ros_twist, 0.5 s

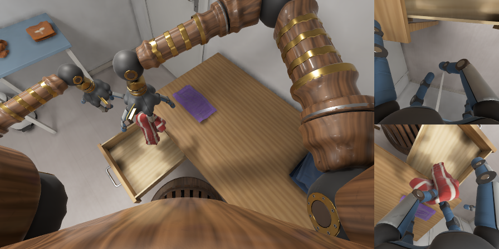R 441 168 990, -1 1 -100, 86 52 0, 1, tips 0 -10 179, 116 0 177, 0 11 180, -116 0 177. L 602 421 870, 24 -7 -97, -97 -1 -24, 24, tips 0 22 179, 146 0 158, 0 -22 179, -146 0 157. Base. Head 0 63. Camera 100 4 1592, 45 0 -89, 0 -100 0

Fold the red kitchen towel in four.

right_twist: {linear: {x: 0.000, y: -0.001, z: 0.000}, angular: {x: 0.00, y: 0.00, z: 0.00}}
right_gripper: {position: 0.000}
right_thumb: {thumb_x: 0.000, thumb_y: 0.000, thumb_z: 0.000}
right_index: {index_x: 0.000, index_y: 0.000, index_z: 0.000}
right_middle: {middle_x: 0.000, middle_y: 0.000, middle_z: 0.000}
right_ring: {ring_x: 0.000, ring_y: 0.000, ring_z: 0.000}
left_twist: {linear: {x: 0.000, y: 0.000, z: 0.000}, angular: {x: 0.00, y: 0.00, z: 0.00}}
left_gripper: {position: 0.024}
left_thumb: {thumb_x: 0.000, thumb_y: 0.000, thumb_z: 0.000}
left_index: {index_x: 0.000, index_y: 0.000, index_z: 0.000}
left_middle: {middle_x: 0.000, middle_y: 0.000, middle_z: 0.000}
left_ring: {ring_x: 0.000, ring_y: 0.000, ring_z: 0.000}
cmd_vel: {linear: {x: 0.000, y: 0.000}, angular: {z: 0.000}}
head: {pan: 0.00, tilt: 0.00}
